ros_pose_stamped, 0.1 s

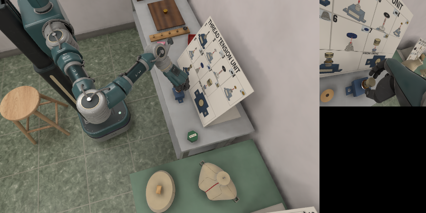R 462 -454 890, 1 1 -100, 60 -80 0, 34, tips 15 23 124, 23 71 126, 6 71 125, -10 40 66, -21 40 59. Base. Camera 190 -891 1690, 16 42 -89, 90 -44 -5
pose: {position: {x: 0.4623, y: -0.4536, z: 0.8897}, orientation: {x: -0.949, y: -0.317, z: -0.005, w: 0.003}}
gripper: {position: 0.0336}
thumb: {thumb_x: 0.0151, thumb_y: 0.0226, thumb_z: 0.1244}
index: {index_x: 0.0235, index_y: 0.0712, index_z: 0.1259}
middle: {middle_x: 0.0061, middle_y: 0.0712, middle_z: 0.1255}
ring: {ring_x: -0.0097, ring_y: 0.0404, ring_z: 0.0657}
little: {little_x: -0.0211, little_y: 0.0396, little_z: 0.0592}
base: {forward: 0.0000, left: 0.0000, turn_left: 0.000}

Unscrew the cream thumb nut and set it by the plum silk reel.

pose: {position: {x: 0.4627, y: -0.4540, z: 0.8888}, orientation: {x: -0.997, y: -0.078, z: -0.001, w: 0.000}}
thumb: {thumb_x: 0.0158, thumb_y: 0.0225, thumb_z: 0.1244}
index: {index_x: 0.0236, index_y: 0.0716, index_z: 0.1259}
ring: {ring_x: -0.0097, ring_y: 0.0404, ring_z: 0.0658}
little: {little_x: -0.0209, little_y: 0.0396, little_z: 0.0592}
base: {forward: 0.0000, left: 0.0001, turn_left: 0.000}
